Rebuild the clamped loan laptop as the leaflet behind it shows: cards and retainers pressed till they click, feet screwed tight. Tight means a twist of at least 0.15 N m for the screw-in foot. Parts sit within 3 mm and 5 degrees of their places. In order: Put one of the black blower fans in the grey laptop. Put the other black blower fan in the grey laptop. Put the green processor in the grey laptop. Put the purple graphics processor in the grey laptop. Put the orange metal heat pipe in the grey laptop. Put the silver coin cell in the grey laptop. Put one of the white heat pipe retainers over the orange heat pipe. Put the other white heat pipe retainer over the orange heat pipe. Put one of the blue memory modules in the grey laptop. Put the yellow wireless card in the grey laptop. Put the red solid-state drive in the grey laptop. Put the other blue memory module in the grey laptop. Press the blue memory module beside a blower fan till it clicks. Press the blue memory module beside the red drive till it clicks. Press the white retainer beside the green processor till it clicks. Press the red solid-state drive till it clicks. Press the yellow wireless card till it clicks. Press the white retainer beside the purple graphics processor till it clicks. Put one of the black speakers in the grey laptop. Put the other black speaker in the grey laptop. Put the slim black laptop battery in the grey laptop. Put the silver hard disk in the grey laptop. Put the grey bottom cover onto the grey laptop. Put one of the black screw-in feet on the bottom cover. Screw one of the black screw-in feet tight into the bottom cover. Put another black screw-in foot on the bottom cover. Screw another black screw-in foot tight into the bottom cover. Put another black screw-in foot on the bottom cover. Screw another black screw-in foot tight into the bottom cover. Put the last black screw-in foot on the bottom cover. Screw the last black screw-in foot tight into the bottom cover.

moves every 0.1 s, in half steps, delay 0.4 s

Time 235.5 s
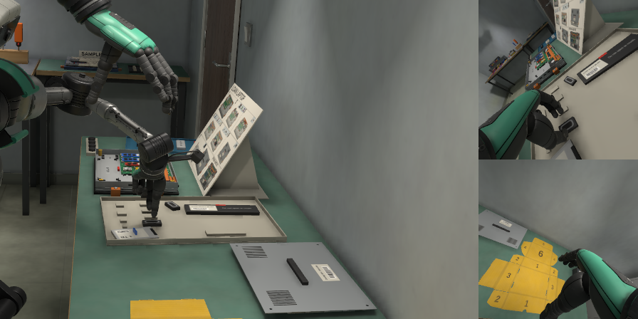C516 R463554510501600500600499494096t515488623i521606624m504606625r487607622l472604602e372529462 L459653658499600505523505403029t515475625i524431625m506431625r490460567l479461560e404590687

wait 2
L499508502t500501500m500499500
L499516504
L497522503
L498524501
L498518501
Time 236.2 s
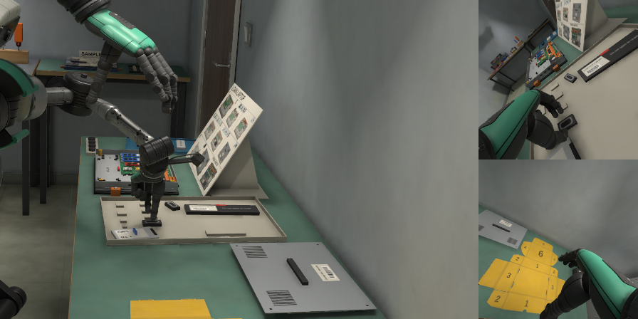C516 R462554510501600500600499494096t515488623i521606624m504606625r487607622l472604602e372529462 L459654657499600504524504403029t515475625i524431625m506431625r490460567l479461560e405590686

L500510500t500496500i500503500m500503500
L501506498t500494500i500505500m500505500
Li500505500m500505500
L501502498t501495500i500506500m500505500
L500502500t500499500i500501500m500501500
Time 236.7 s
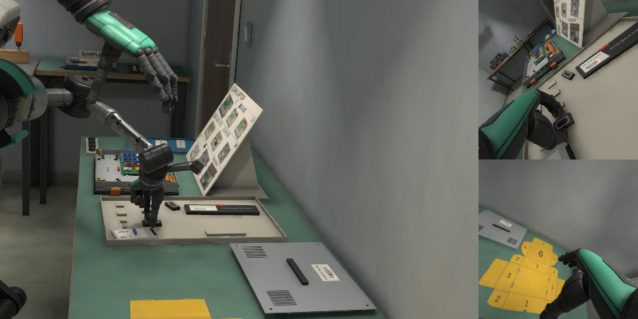C516 R463554510501600500600499494096t515488623i521606624m504606625r487607622l472604602e372529462 L458660658499600504524504403030t515476625i524431625m506431625r490460567l479461560e405592686

Lt501493498i499503499m500503498r500500499l500500499
Lt502486496i499506498m500506497r500500497l501500497
Lt502482494i499509497m499508496
L500500500502498501500m499508497r500500497l501500497
Lt502483495i499509497r500500497l501500497
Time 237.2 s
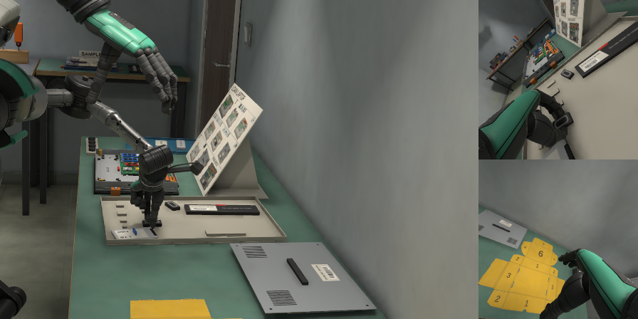C516 R462554510501600500600499494096t515488623i521606624m504606625r487607622l472604602e372529462 L458660658499600504524504403021t515471625i524436626m506435626r490460567l479461560e405592686

L500500500500500500500
L500494500r500500497l500500498
L500488500r499500497l500500498
L500478500
L499468502r500499497l500499498
